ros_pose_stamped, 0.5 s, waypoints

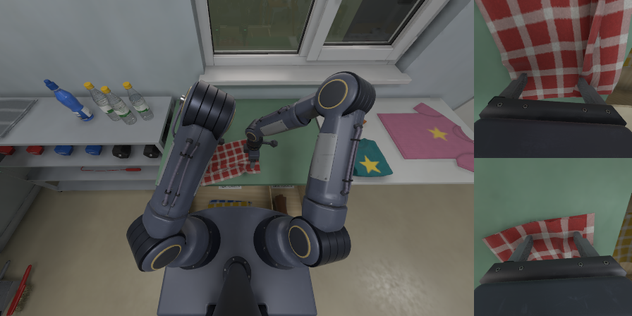R 440 -76 774, 0 0 -100, -100 0 0, 80. L 434 154 775, 0 0 -100, -100 0 0, 100. Base. Head 0 60. Camera 39 0 1481, 50 0 -87, 0 -100 0
right_pose: {position: {x: 0.4399, y: -0.0758, z: 0.7745}, orientation: {x: 0.708, y: -0.706, z: 0.000, w: 0.001}}
right_gripper: {position: 0.0801}
left_pose: {position: {x: 0.4345, y: 0.1541, z: 0.7746}, orientation: {x: 0.708, y: -0.706, z: -0.001, w: 0.002}}
left_gripper: {position: 0.0998}
base: {forward: 0.0000, left: 0.0000, turn_left: 0.000}
head: {pan: 0.000, tilt: 1.050}

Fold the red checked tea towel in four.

right_pose: {position: {x: 0.4397, y: -0.0767, z: 0.7857}, orientation: {x: 0.707, y: -0.708, z: 0.000, w: 0.002}}
right_gripper: {position: 0.0803}
left_pose: {position: {x: 0.4333, y: 0.1546, z: 0.7865}, orientation: {x: 0.707, y: -0.707, z: 0.000, w: 0.000}}
left_gripper: {position: 0.1002}
base: {forward: -0.0002, left: 0.0000, turn_left: 0.000}
